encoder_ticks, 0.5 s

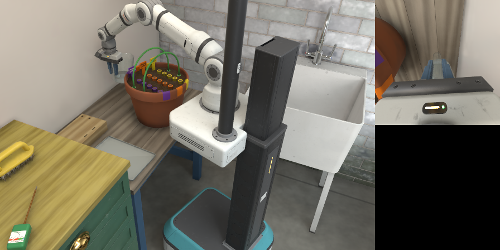R joints -1 67 58 -4 54 -104, 773 -3 189, 2 -6 -100, 95 30 0, 22. Torso joints 602. Base. Camera -576 920 1046, 52 -60 -61, -75 -67 1
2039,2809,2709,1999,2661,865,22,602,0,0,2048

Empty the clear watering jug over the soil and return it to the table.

2027,2724,2734,2103,2725,1057,0,602,0,0,2048
